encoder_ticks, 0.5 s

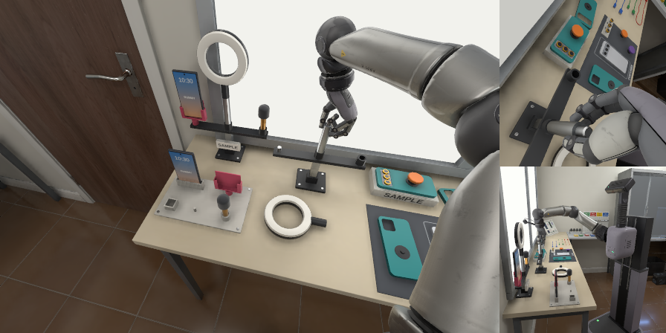R joints 135 35 38 70 121 100 -32, 531 -280 1012, 23 24 -94, -64 -70 -33, 15, tips 12 26 104, 20 53 105, 5 54 105, -8 36 47. Torso joints 690. Base. Head -10 48. Camera 129 -16 1361, 66 -12 -74, -17 -98 0
3589,2445,2476,2842,3430,3183,1685,15,12,26,104,20,53,105,5,54,105,-8,36,47,690,0,0,2048,1934,2594

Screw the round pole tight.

3611,2483,2494,2906,3348,3136,1460,22,12,22,104,20,57,105,5,58,105,-8,36,47,690,0,0,2048,1936,2594
